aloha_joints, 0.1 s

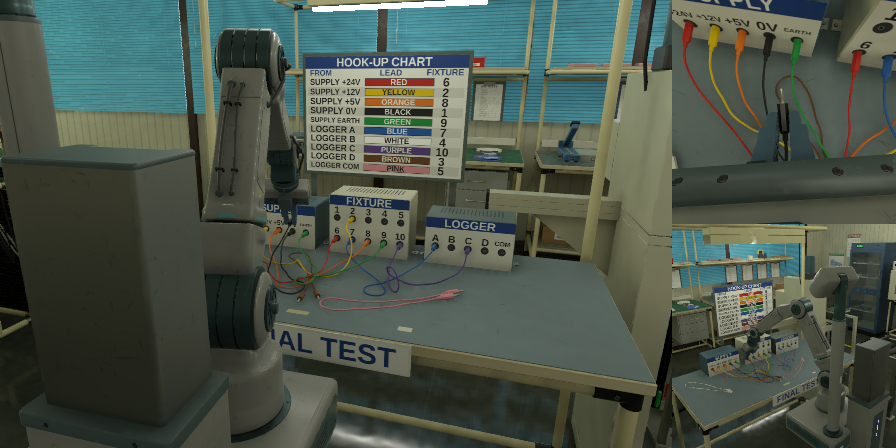R joints -11 24 2 103 -2 24 2, 645 133 125, 48 11 -87, 22 -98 0, 10. Torso joints 415. Base. Camera -499 -311 466, 93 26 -28, 27 -96 0
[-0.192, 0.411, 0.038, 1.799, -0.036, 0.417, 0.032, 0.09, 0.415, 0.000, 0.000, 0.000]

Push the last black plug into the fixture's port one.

[-0.173, 0.465, -0.035, 1.685, -0.040, 0.471, 0.096, 0.00, 0.415, 0.000, 0.000, 0.000]
